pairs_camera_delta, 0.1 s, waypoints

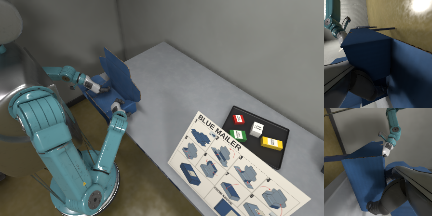R -189 9 1000, 37 -1 93, -64 -73 25, 57, tips 15 20 124, 21 97 125, 4 87 125. L -324 -114 1129, 58 -4 82, -67 -59 45, 0, tips 17 -36 124, 23 -49 125, 4 -49 123. Base. Camera 1622, 1 -62 -79

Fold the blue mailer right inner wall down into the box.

R: position x=+6 y=+2 z=+4 rotation rx=-3.8 ry=+5.5 rz=-3.3 grip=-7 thumb thumb_x=+0 thumb_y=+2 thumb_z=-1 index index_x=+0 index_y=-7 index_z=+1 middle middle_x=+0 middle_y=-4 middle_z=+0 | L: position x=+0 y=+4 z=+11 rotation rx=+1.2 ry=+1.1 rz=-0.5 thumb thumb_x=+0 thumb_y=-18 thumb_z=-7 index index_x=-3 index_y=+12 index_z=-6 middle middle_x=+0 middle_y=+1 middle_z=-1 | base forward=+0 left=+0 turn_left=+0.0
